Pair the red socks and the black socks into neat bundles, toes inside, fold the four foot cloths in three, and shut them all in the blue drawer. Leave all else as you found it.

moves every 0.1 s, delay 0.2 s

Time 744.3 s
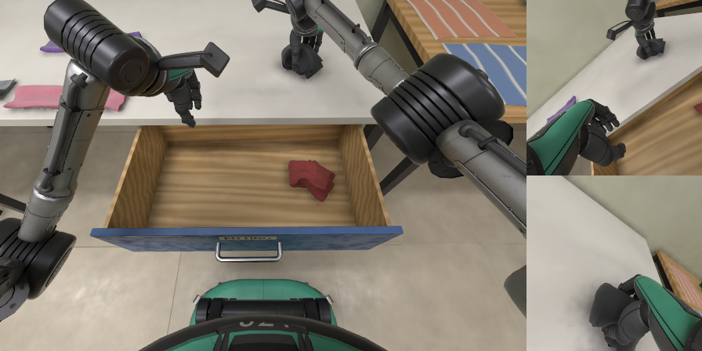C560 R525596402500600501528499596030t515520625i521565626m504566625r488559622l472561609e549547297 L465579329500600504501504400030t515476625i521430626m504430625r488430622l472428609e413584262 E500549

R500482496i500497499l500498500
R500483496m500498500
R500486495t500503500r500499500
R500488492500499500500
R501490488500498500500
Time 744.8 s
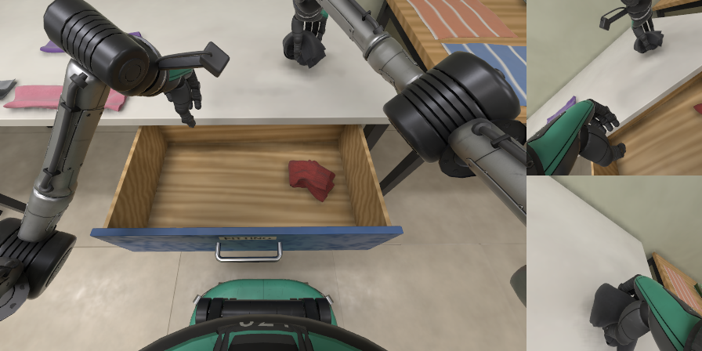C560 R525587400500600502528498596026t515522624i521563625m504563625r488558621l472559609e553547298 L465579329500600504501504400030t515476625i521430626m504430625r488430622l472428609e413584262 E500549

R502491483501497500500r500499500
R502492478501497500500i500498500
R503492474500497500500m500499500e528514492
R503492470500497499500r500499500l500499500e529513491
R503493466500497499500t500503500i500497500e528514489
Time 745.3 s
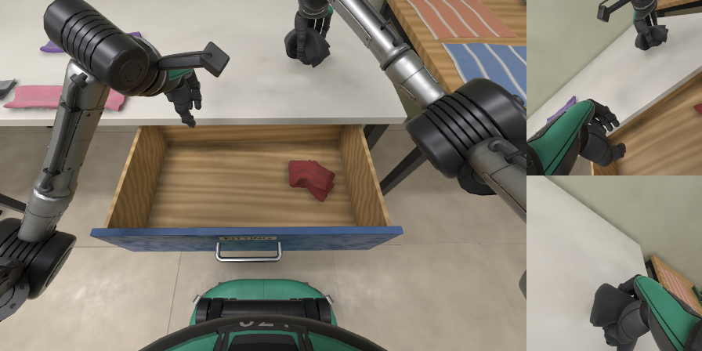C560 R526582391500600504524496597026t515522625i521563626m504563625r487557622l472559609e565554295 L465579329500600504501504400030t515476625i521430626m504430625r488430622l472428609e413584262 E500549

R503495465500497500500r500498500e526515487
R504496466500496500500t500504500m500499500l500499500e524513487 L500499500
R504499467499496500500i500497499m500498500e522511487
R503500468499497500500r500498500l500499500
R503501468499497500500t500505499i500496499m500498499l500498500
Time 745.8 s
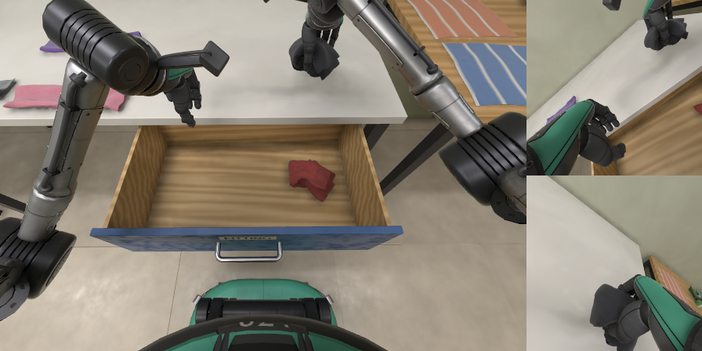C560 R528579373501600506518494598024t515523625i521562626m504562626r487556622l472557609e579561288 L465579329500600504501504400030t515476625i521430626m504430625r488430622l472428609e413584262 E500549

R503502467499497500500
R503502466499496500500
R503502465498496500500m500499500
R503503465498497501500r500499499
R503504465499497501500
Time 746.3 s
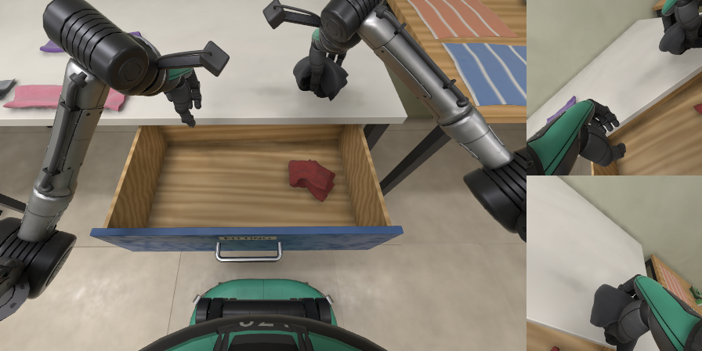C560 R530581354501600505512495599021t515524625i521560626m504561625r487555622l472556609e589567280 L465579329500600504501504400030t515476625i521430626m504430625r488430622l472428609e413584262 E500549

R503505466499497500500e518503484
R503506466498497500500r500499500
R503506467498496500500
R503506469499496500500
R503506471499497500500
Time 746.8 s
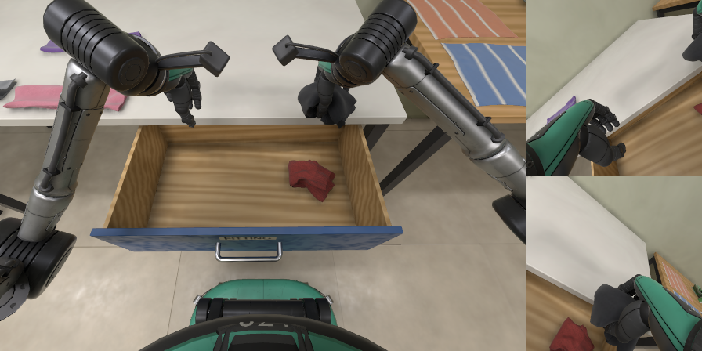C560 R531583338500600504506496600021t515525625i521560626m504560625r487555622l472556609e598569271 L465579329500600504501504400030t515476625i521430626m504430625r488430622l472428609e413584262 E500549

R503508472498497500500
R503511473496498500500
R503515475495499500500
R503518476495499500500
R503521476496499500500
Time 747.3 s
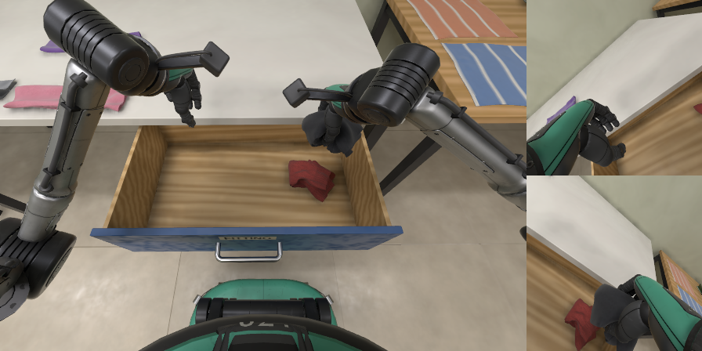C560 R533589323500600500502500600021t515525625i521560626m504560625r487554622l472556609e604571263 L465579329500600504501504400030t515476625i521430626m504430625r488430622l472428609e413584262 E500549

R502524478496499500500
R502525480495499500500
R502525483495499500500
R502525485496499500500e508498488
R501524488496499500500
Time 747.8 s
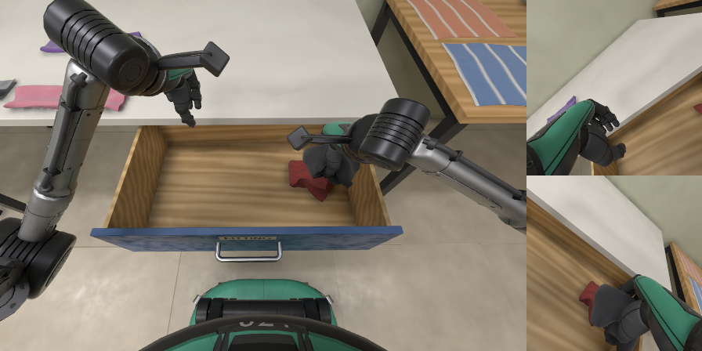C560 R534601312500600492500508600021t515525625i521560626m504560625r487554622l472556609e609572254 L465579329500600504501504400030t515476625i521430626m504430625r488430622l472428609e413584262 E500549

R501523490496499500500
R501522491496500500500
R501522492497500500500
R501521494497500500500
R501520494
